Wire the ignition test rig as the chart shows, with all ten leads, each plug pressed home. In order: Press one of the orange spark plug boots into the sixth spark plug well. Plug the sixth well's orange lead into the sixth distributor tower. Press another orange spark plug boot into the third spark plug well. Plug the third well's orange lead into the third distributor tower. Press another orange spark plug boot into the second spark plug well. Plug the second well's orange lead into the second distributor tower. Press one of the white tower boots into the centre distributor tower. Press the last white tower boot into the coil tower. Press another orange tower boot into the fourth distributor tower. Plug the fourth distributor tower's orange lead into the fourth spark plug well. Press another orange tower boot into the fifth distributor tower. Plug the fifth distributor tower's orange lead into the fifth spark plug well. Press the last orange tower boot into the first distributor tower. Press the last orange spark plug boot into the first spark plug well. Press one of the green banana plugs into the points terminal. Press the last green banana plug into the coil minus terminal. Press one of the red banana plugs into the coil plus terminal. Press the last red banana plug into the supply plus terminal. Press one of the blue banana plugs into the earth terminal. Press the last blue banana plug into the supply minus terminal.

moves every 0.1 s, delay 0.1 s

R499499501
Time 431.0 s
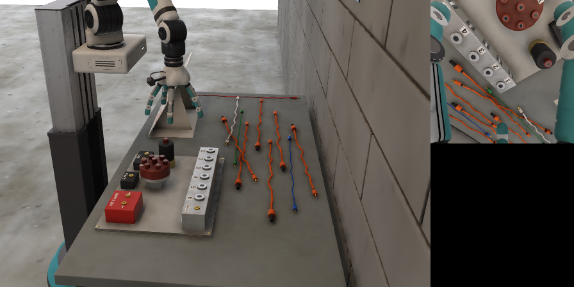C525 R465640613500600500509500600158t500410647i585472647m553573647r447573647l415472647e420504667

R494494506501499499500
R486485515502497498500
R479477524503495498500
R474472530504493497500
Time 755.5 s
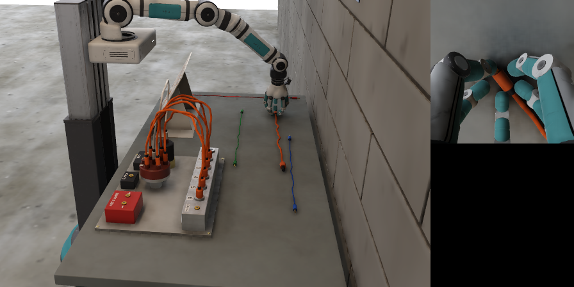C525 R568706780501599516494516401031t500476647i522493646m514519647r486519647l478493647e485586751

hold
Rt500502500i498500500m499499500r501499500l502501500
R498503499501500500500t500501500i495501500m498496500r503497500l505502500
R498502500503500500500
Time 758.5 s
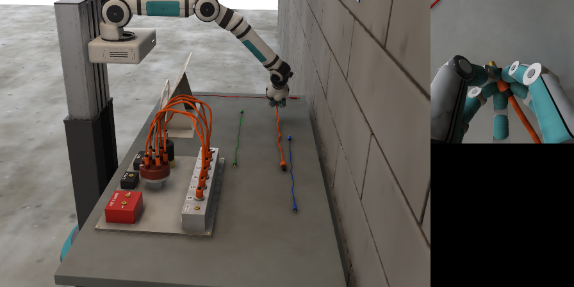C525 R568694778504578562495562422015t500484644i512496646m511511643r490511644l489496646e487578735

R498496498500499500500t500515491i470512474m479481480r521481480l530511475
R494484494499497499500t500512492i472512476m480483482r520483482l527510477
R490472489499494498500t500511494i473511479m481484485r519484484l526510480
R485466483498489495500t500510494i475511480m482485485r518485485l524510481
R479468478497485493500t500509495i476511481m483486486r517486486l523509482
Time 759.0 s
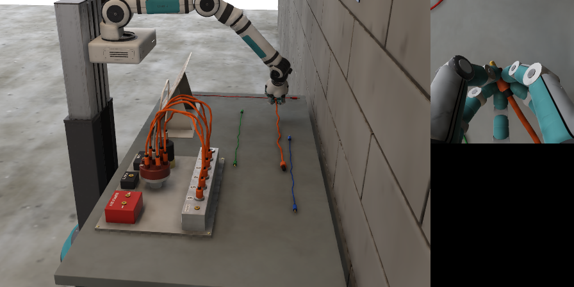C525 R565686775502579561502561421015t500484644i512496646m511511644r490511644l489496646e486567733

R477469475496483493500t500508495r517487486
R476470473497482493500t500508496m483487487
R476470473497481493500t500507496r517487487
R476471473497482493500i476510482l523509483
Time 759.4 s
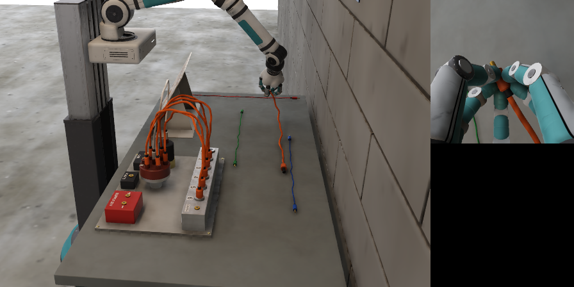C525 R556673764497582557529556422016t500484644i512496646m511512644r490511644l488496646e482551729

R476471474497482493500
R475471473498482493500i477510482l522509483
R475471473498482492500
R475472473498482492500
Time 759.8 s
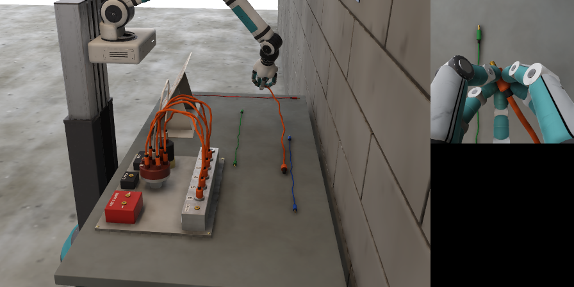C525 R545661753492584553554548431016t500484644i512496646m511512644r490511644l488496646e475537725

R476472473498482493500t500506497m484488488r517488487
R476472473498482493500
R475472472499482492500
R475471472499482492500m483487487r517487487l522509484
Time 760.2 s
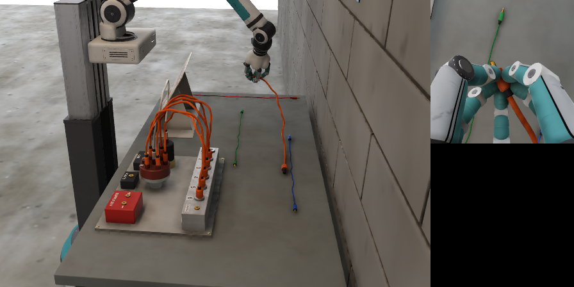C525 R535650742489587548575539447016t500484644i512496646m511512644r490512644l488496646e466525721

R475471472498482492500
R475472473498482492500t500505497
R475472473498482493500
R475472472498483493500
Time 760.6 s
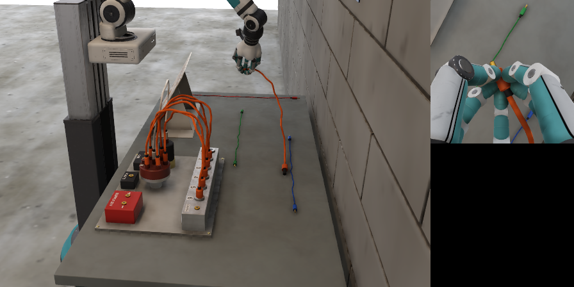C525 R526639731489589544589529465016t500484644i512496646m511512644r490512644l488496646e457517719

R474472473497483492500l521509484
R474471473497482492500t500505498i477511483
R474471473497482492500
R475471472497483492500m483486486r518487486
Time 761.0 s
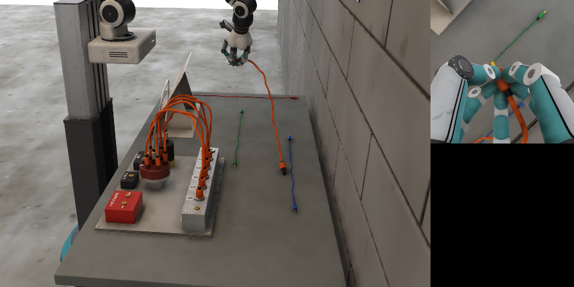C525 R514626718489592537599515492016t500484644i512496646m510512644r490512644l488496646e441505718

R474471472496483493500
R474471472496482493500i477511482m483487486
R474471472495482493500
R474471472495483493500t500504498m483487487l521510484
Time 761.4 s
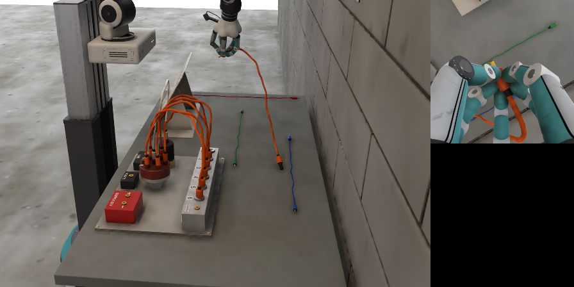C525 R505615707491595531599505514016t500484644i512496646m510512644r490512644l488496646e430500719

R473471472494483493500
R473471472493483493500
R473470472493483494500
R473470472493484495500
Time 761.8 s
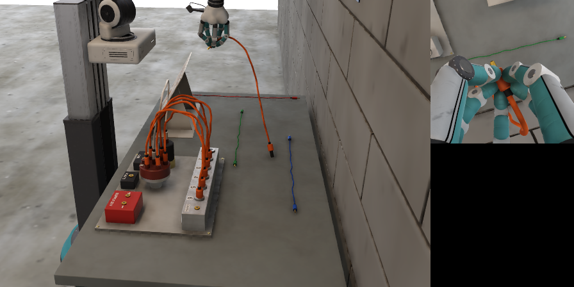C525 R492602693496598519591496542016t500484644i512496646m510512644r490512644l488496646e412495724

R474472473493485496500m483487486
R476474475493486496500
R479477478493487497500
R481480481493489498500t500503498
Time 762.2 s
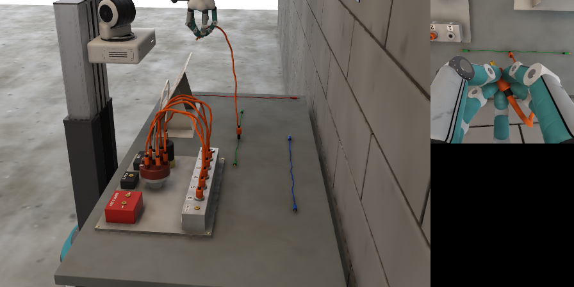C525 R482590682500600509579495561016t500484644i512496646m511512644r490512644l488497646e401493730

R483483483494491499500
R485486485496493500500m482486486
R487491489497495500500t500503499r519487486
R489497491
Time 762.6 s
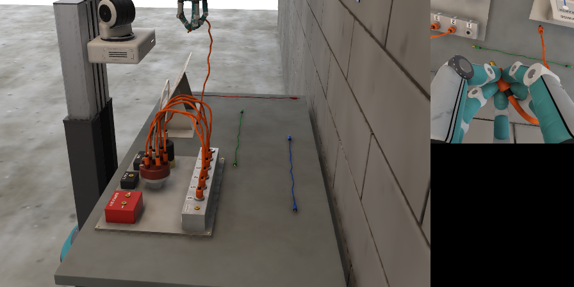C525 R475583675500600501570499571016t500484644i512496646m511512644r490512644l488497646e396493733

R490515492500501499500l520510485
R492534490501503497500
R488544485503505495500r519487485
R483546480504507494500
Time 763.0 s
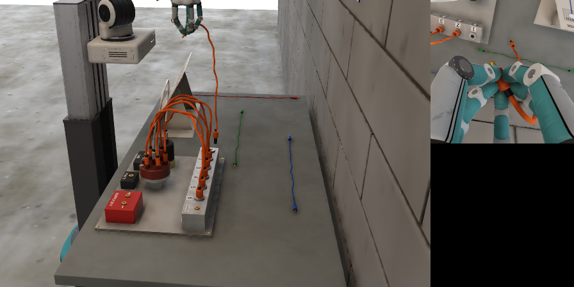C525 R471590672502600501571498570016t500484644i512496646m511512644r490512644l488497646e397493733

R478544477505507493500
R475542476505507493500m482487486
R471539476504508493500i478511482
R467536477504508493500
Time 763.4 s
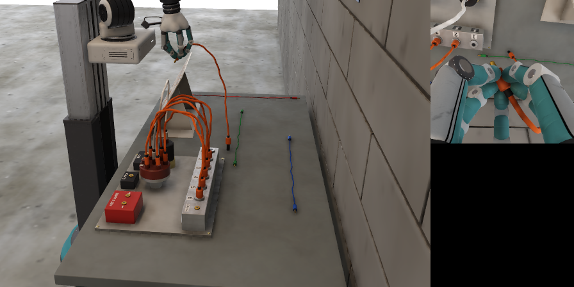C525 R462612661514599509578484561016t500484644i512496646m511512644r490512644l488497646e404494723

R463534479504507493500t500502499
R461532479504507493500
R460530479504507493500
R459529479504507494500
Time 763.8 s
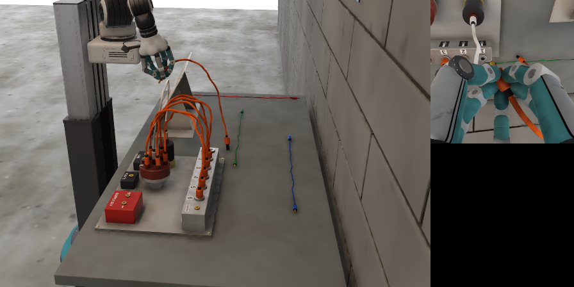C525 R446626652526596513581471551016t500483644i512496646m511512644r490512644l488497646e405496710

R458528479504507494500
R458527479504508494500
R459528478504508494500i478512483
R462528475504507493500
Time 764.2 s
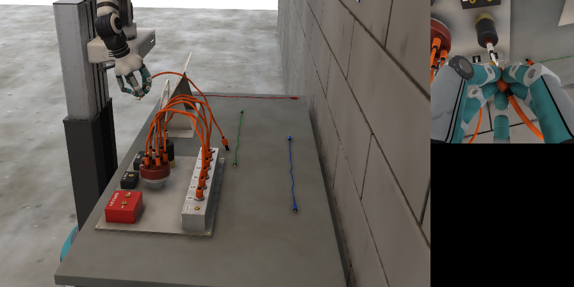C525 R428639643537592516583460539016t500483644i512496646m511512644r490512644l488497646e400502692

R465528471504507493500
R470529467504507494500
R478529463504507494500
R485526462504507494500
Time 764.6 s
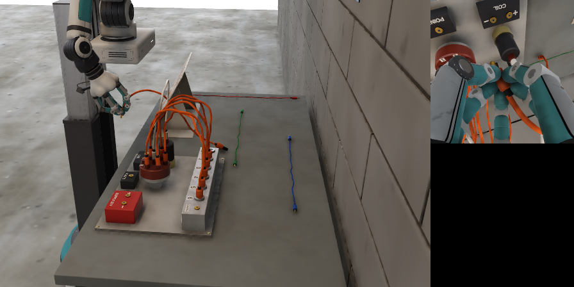C525 R416650631547587518582450529016t500483644i512496646m511512644r490512644l488497646e393512678

R493515475503505497500
R498504492t500501500
R501499502499500500500
hold
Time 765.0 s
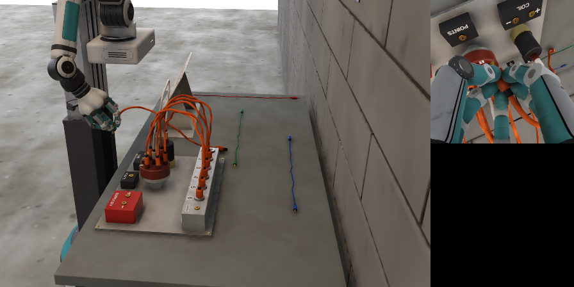C525 R412657620552583518580445521016t500483644i512496646m511512644r490512644l488497646e388522667

Rr520487484
R501499500
hold
R502499501
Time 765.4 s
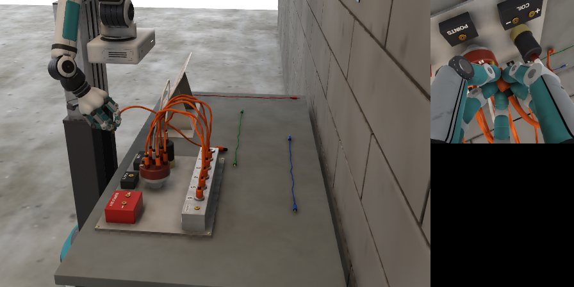C525 R412657620553583518580445522016t500483644i512496646m511512644r490512644l488497646e388522667

R503499502l519510486
hold
hold
hold
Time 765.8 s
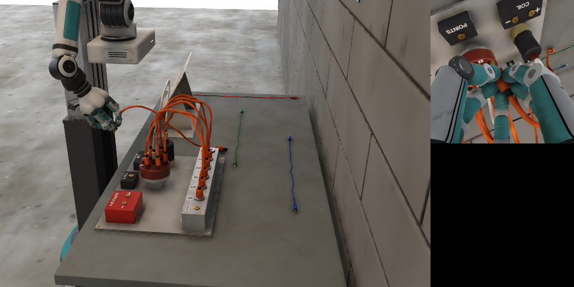C525 R412657620553583518580445522016t500483644i512496646m511512644r490512644l488497646e389521667

hold
R504508482502503497500
R510518463504507494500
R520524459505508493500
R530523468504507493500
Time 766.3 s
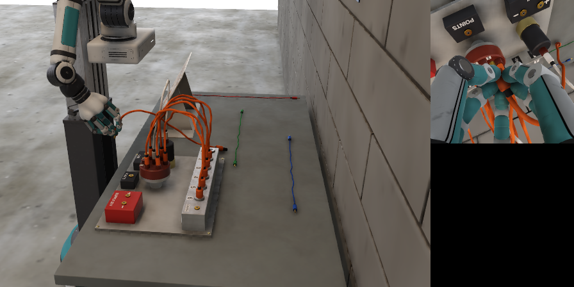C525 R414661613557580518579441516016t500483644i512496646m511512644r490512644l488497646e388529661

R538518486503505494500
R542513501502504496500
R537509507
R528506508
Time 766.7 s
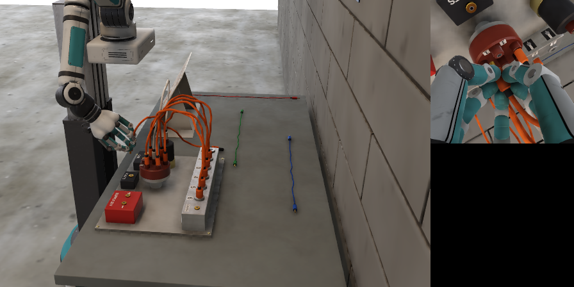C525 R432669605565574518575434506016t500483644i512496646m511512644r490512644l488497646e395540653

R515502505
Ri479513483
Rt500512493i476507484m487485489r512484489l524507484
hold
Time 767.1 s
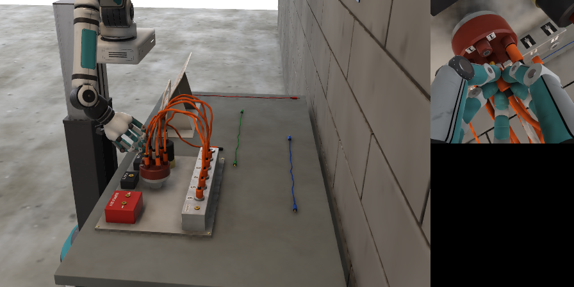C525 R437671606565574517575434506016t500483644i512496646m511512644r490512644l488497646e397540653

hold
Rm486485488r513485488l524508483
Ri476509483
R499500501
hold
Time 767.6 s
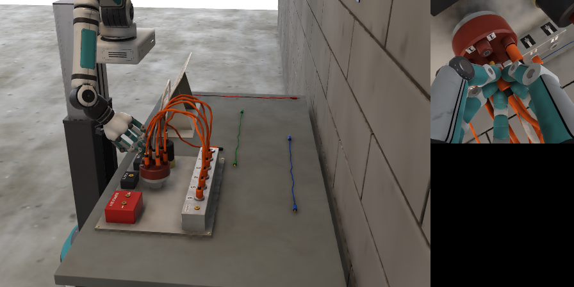C525 R437671606565574517574434506015t500484644i512495647m511511644r490511644l488496647e397540653

hold
hold
R500503502499498494500t500519488i467511473m481478480r519477479l532511473
R499507502499497489500t500522485i463513467m478474474r521474474l536512467
R499508501500498492500t500523484i463513466r522474473l536512466
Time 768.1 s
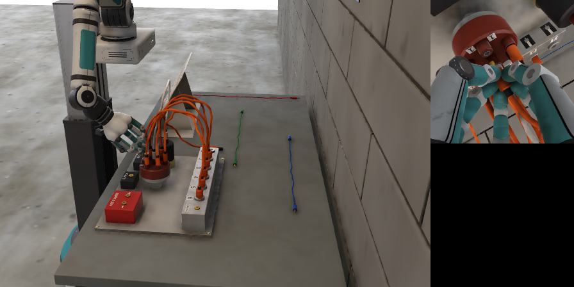C525 R437672607569571518570429508015t500484644i512495647m511511644r490510644l489496647e395544651

R500505500500499497500
R501503501
R500503501l536512467
R500504501
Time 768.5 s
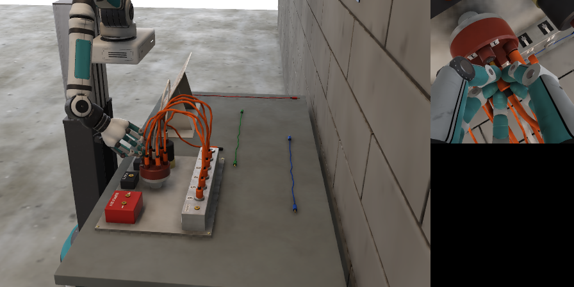C525 R437674607572567519567426509014t500484644i512495647m511510644r490510644l489496646e395547650

R500504501
R501504502
R501506502
R502507502
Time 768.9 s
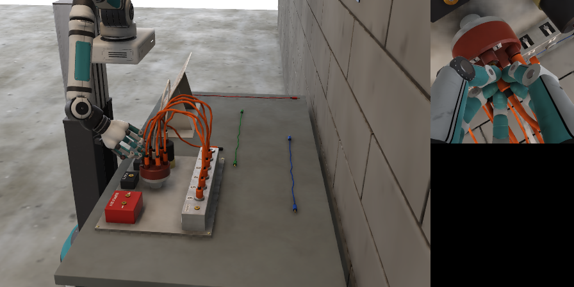C525 R437676607572567519567426509014t500484644i512496646m512510644r490510644l489496646e394548649

R502508502
R502509502
R502510502
Rt500521485i463511467m477474473r522474473l536510467
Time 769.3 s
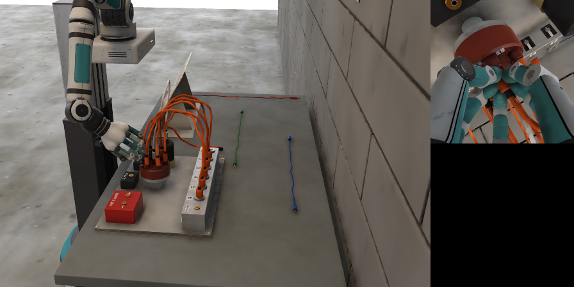C525 R437678607572567519567426509014t500485644i512496646m512511644r489510644l489497646e394550649

hold
hold
R501502502t500511493i479507486m487485489r512486489l521506486
R501499501t500501500i499500500m500499500r500499500l501500500
R500499501t500499500i500501500m500501500r500501500l499500500
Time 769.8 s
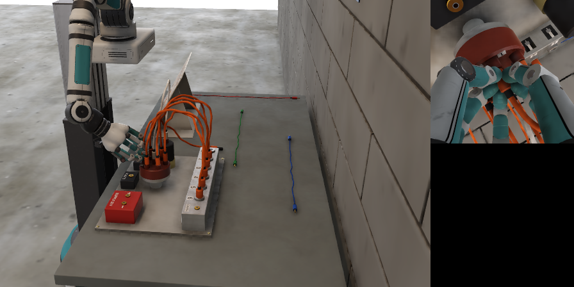C525 R437678607572567519567426509015t500485644i512496646m512511644r489510644l489497646e394550649

R499498501i500500499
R497496501t500499499i500500499m500500499r500500499l500500499
R493492499i500500499m500500499l500500499
R487487498t500496500i503499499m502503499r498503499l497499499
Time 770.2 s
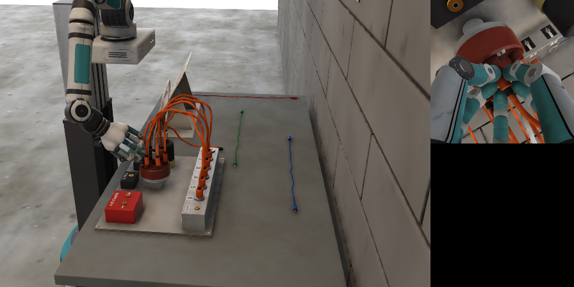C525 R436677606572567519567426509018t500484644i514496647m513513645r488512645l487497647e394549649

R484483496t500497501r498502500
R481481496i505499500m501504501r498503501l495498500
R480481496t500498502i507498501m500503502r499504502l493497501
R487487497t500497502m499503502r499504502l493497501
